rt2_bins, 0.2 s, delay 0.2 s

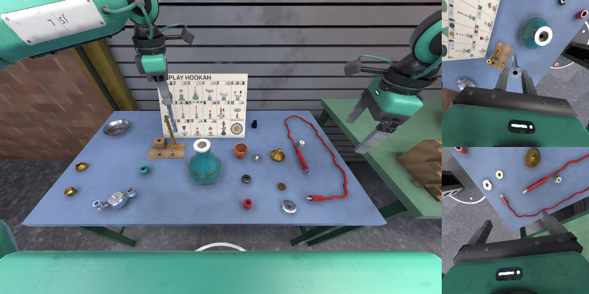R 419 -356 280, 0 0 -100, 94 -34 0, 110. L 539 162 312, 0 0 -100, -97 -25 0, 29. Base. Head 0 48. Camera 133 -1 543, 67 0 -75, 0 -100 0

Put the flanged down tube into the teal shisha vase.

0 128 128 128 128 128 128 0 113 103 125 128 128 128 212 128 128 128 128 128
